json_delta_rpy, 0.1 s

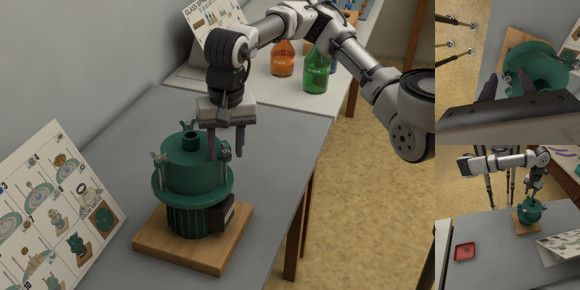R 602 147 265, 0 1 -100, 85 53 1, 44. Base. Camera 296 899 845, 33 -75 -57, -92 -39 -1

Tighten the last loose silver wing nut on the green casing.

{"arm": {"position": {"x": 0.4, "y": -0.9, "z": 0.1}}}
